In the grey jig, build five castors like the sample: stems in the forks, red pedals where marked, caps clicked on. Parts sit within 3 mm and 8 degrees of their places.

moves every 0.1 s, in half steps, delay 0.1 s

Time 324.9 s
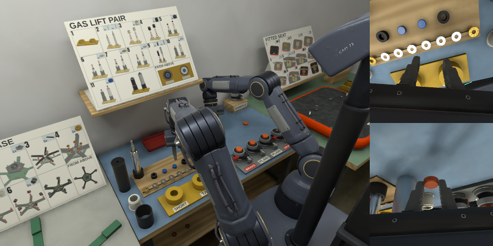C534 R536670482509585449598500518025e577593455 L492659426500600500598500520038e509574354

R610486498
R608486497
R610486498503498500500
R608486497
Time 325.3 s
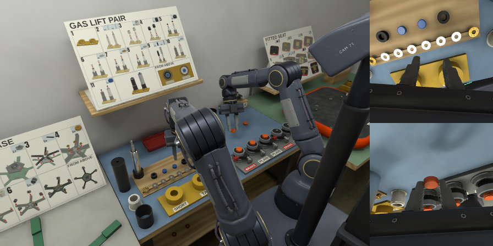C534 R559667482509586450598500518025e592583451 L492659427500600500598500520038e509574354

R610486495503500500500
R608486497
R608486497
R607488496501500498500
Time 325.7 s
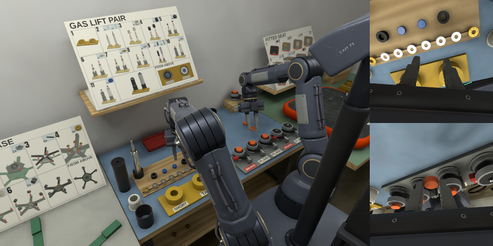C534 R581665481508587451598500518025e607578447 L493659427500600500598500520038e509574354

R607490496503500500500
R597492496
R577494496
R553496499
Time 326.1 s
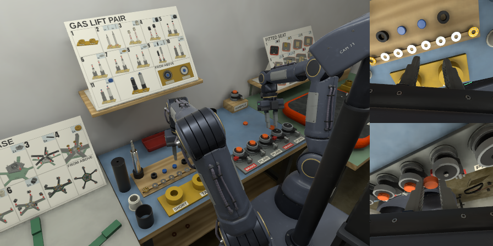C534 R602663480508588452598501518025e618575442 L493659427500600500598500520038e509574354

R526498499
hold
R501498498
hold
R501500498
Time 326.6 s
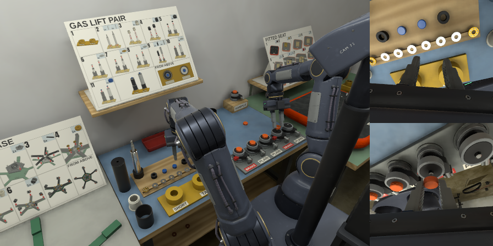C534 R605663480509588452598500518025e620575441 L493659427500600500598500520038e509574354

R501506498
R501512498
R500514500
R500512500
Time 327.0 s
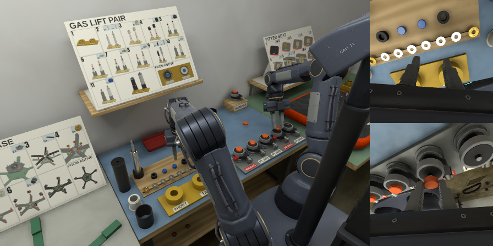C534 R605665480509588452598500518025e619576442 L493659427500600500598500520038e509574354

R501512498
R501510498502500501500
R500506497
hold
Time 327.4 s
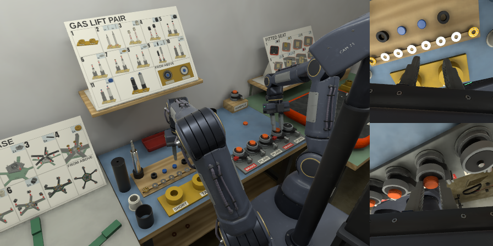C534 R605668480508588453598500518025e618576443 L493659427500600500598500520038e509574354

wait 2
R501504498
R501508496
R501510496
R501512496
hold
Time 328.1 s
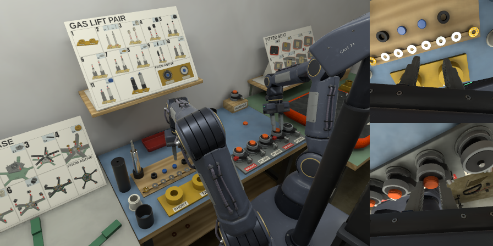C534 R605668480508588453598500518025e618576443 L492659427500600500598500520038e509574355

hold
R501510496
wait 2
R501506496
R501500498
R501496498
R501492498
hold
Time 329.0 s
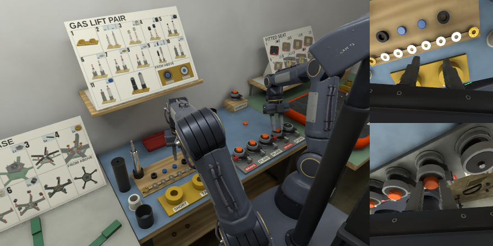C534 R605668480508588453598500518025e618576443 L492659427500600500598500520038e509575354

hold
hold
R501502498
R501504498500500500513
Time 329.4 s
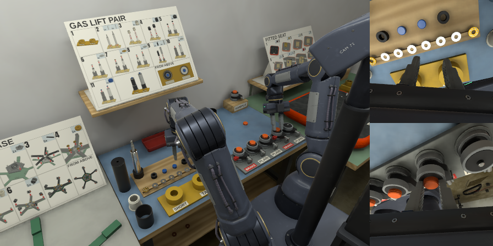C534 R605668480508588453598500518025e618576443 L493659427500600500598500520038e509574354

R500504497
hold
hold
R500496500
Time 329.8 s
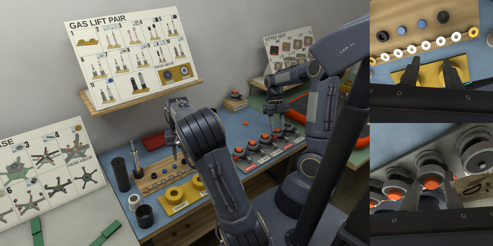C534 R605668480508588453598500518038e618576443 L493659427500600500598500520038e509574354

R500482500
R499468502
R493472510504500501500
R484484523509500501504e488498499
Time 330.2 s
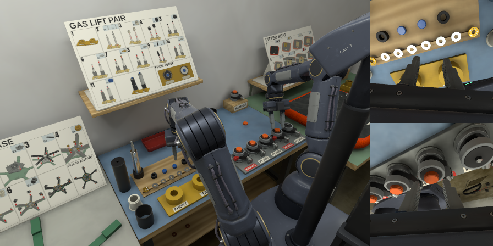C534 R605664481508588453598500518038e619576442 L493659427500600500598500520038e509574354

R467504543518500503500
R452518559524500505500
R444528568526500504500
R439532574528500505500
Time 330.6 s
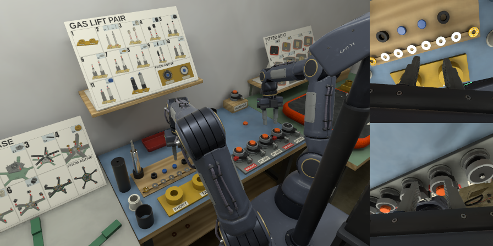C534 R597666491506594465598500518042e615576444 L492659427500600500598500520038e509574355

R438534576530500507500
R442534574530500507500
R443532572530500507500
R444530568528500505500
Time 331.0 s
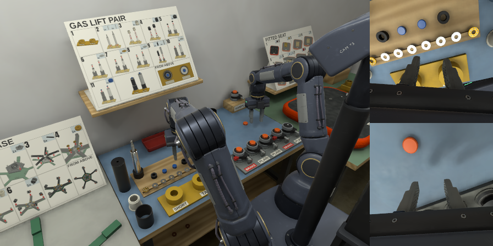C534 R583674510502599488598500518042e605580451 L493659427500600500598500520038e509574354

R456524554524500505500
R470516538516500504500
R486508519
R496500505504500501500
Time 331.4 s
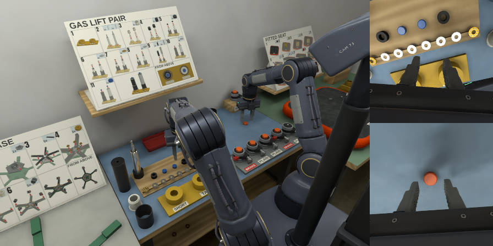C534 R576678518500600499598500518042e600583454 L493659427500600500598500520038e509574354

hold
hold
R501510498
R501522496
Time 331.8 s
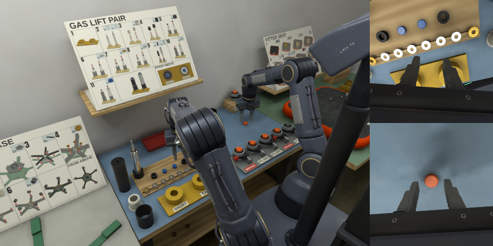C534 R576679518500600500598500518042e600583453 L493659427500600500598500520038e509574354

R501524496
R501518498
R500512500
R501506498
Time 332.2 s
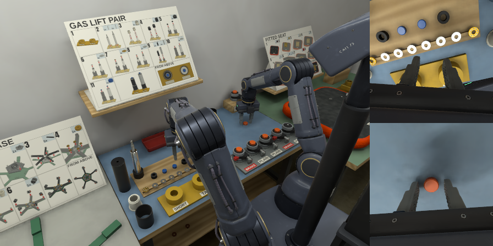C534 R576683518500600500598500518042e599584455 L492659427500600500598500520038e509574354

hold
hold
R500498497500500500474
hold
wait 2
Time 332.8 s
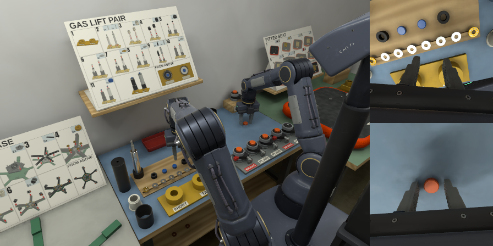C534 R576684518500600500598500518042e599584455 L493659427500600500598500520038e509574354

hold
hold
R501496498
R503482500
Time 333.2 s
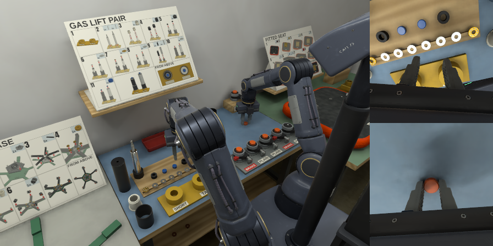C534 R576683518500600500598500518025e599584455 L493659427500600500598500520038e509574354

R507464497
R522456486
R542458476
R566460464
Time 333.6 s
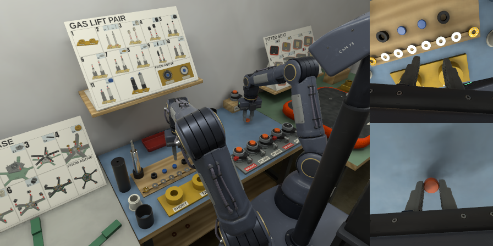C534 R581676516500600500598500518025e605580450 L492659427500600500598500520038e509574354

R580464457
R587468452
R588470450
R588470450
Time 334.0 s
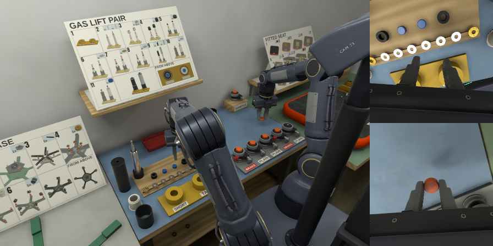C534 R598669506500600501598500518025e621574439 L493659427500600500598500520038e509574354

R588474450
R584480452
R580486454
R564492462
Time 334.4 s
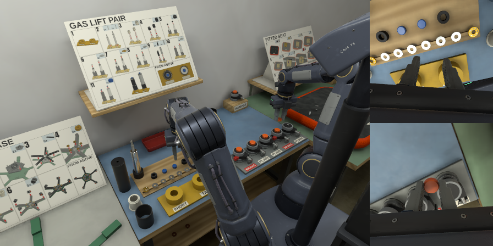C534 R616664496500600500598500518025e637574427 L493659427500600500598500520038e509574355

R544498473
R519500487
R506500495
hold
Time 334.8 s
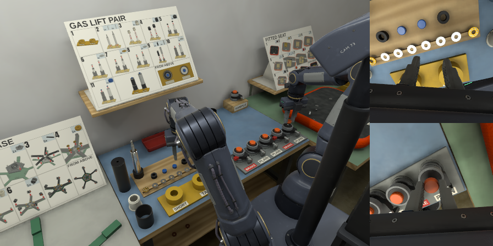C534 R622664492500600500598500518025e642574423 L493659427500600500598500520038e509574355

hold
R500504497
R500510497
R500514497
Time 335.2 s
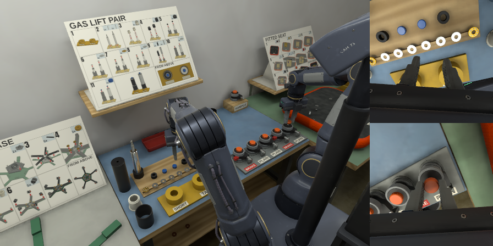C534 R622665492500600500598500518025e642574424 L493659427500600500598500520038e509574355

R501514498
R501512498
R501510498
hold
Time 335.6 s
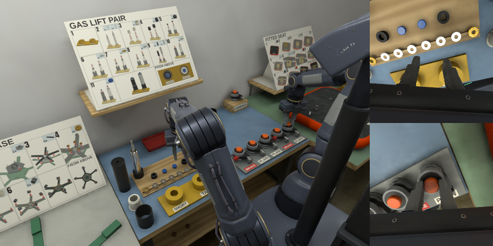C534 R622669492500600500598500518025e640574425 L493659427500600500598500520038e509574355

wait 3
R498504499
R498508499
R500512497
R501514498
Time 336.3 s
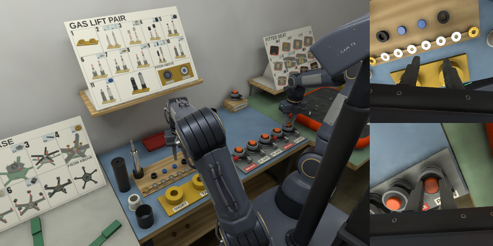C534 R622669492500600500598500518025e640574425 L493659427500600500598500520038e509574355

R501514498
hold
hold
R501504498
R501500498500500500510
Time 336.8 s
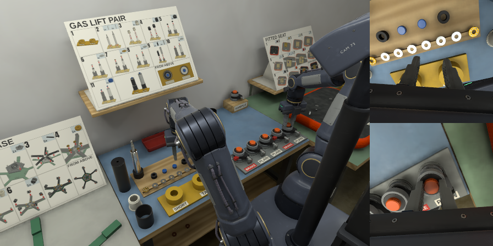C534 R622670492500600500598500518025e639574426 L492659426500600500598500520038e509574355

R501498498
hold
hold
hold
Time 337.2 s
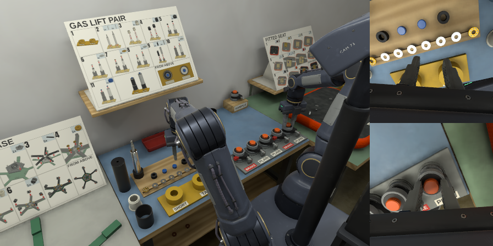C534 R622670492500600500598500518035e639574425 L493659427500600500598500520038e509574355

hold
R500496497
R500488497
R501478498
R501480498
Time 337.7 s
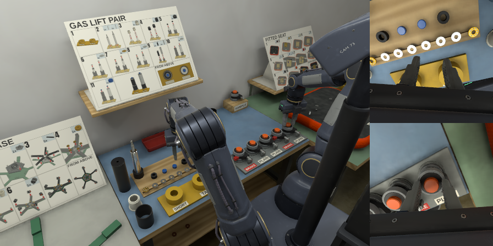C534 R622667492500600500598500518035e641574424 L493659427500600500598500520038e509574355

R498488499
hold
hold
R501500498500500500477
hold
